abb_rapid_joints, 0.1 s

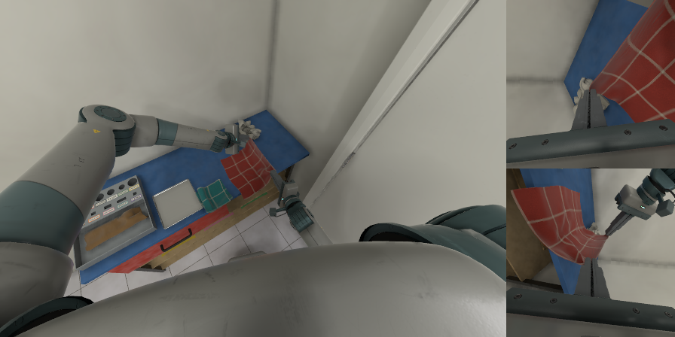R joints -23 12 -14 116 -26 -22 133, 502 -191 902, 94 11 -31, 33 -14 93, 2. L joints 77 6 -127 73 5 -20 -149, 736 -111 907, 54 -54 -64, -68 16 -71, 2. Torso joints 897. Base. Head -12 58. Camera 122 -15 1607, 51 -11 -85, -21 -98 0
T_ROB_R: MoveAbsJ [-22.9,12.0,-14.5,115.9,-25.6,-21.9,132.6], vmax, fine, tool0;
T_ROB_R: g_MoveTo 1.9;
T_ROB_L: MoveAbsJ [76.6,6.4,-126.9,72.5,4.7,-20.2,-148.6], vmax, fine, tool0;
T_ROB_L: g_MoveTo 1.6;
Set_torso [897.1];
Set_base [0.0,0.0,0.0];
Set_head [-12.0,58.1];

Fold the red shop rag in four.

T_ROB_R: MoveAbsJ [-23.8,8.7,-12.6,115.0,-22.1,-19.0,125.4], vmax, fine, tool0;
T_ROB_R: g_MoveTo 0.0;
T_ROB_L: MoveAbsJ [76.0,7.6,-126.6,73.0,2.9,-19.7,-149.2], vmax, fine, tool0;
T_ROB_L: g_MoveTo 0.0;
